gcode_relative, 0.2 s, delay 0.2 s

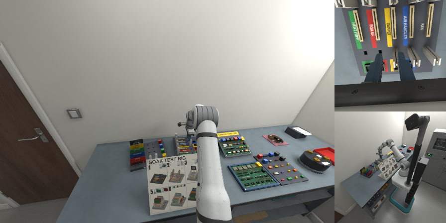R 688 -150 129, 0 1 -100, 100 -8 0, 26. Base. Camera 13 136 791, 86 -13 -49, -15 -99 0

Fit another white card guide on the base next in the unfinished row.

G91 G1 X-13.8 Y45.1 Z2.7 A-0.1 B0.0 C1.7 S25.6
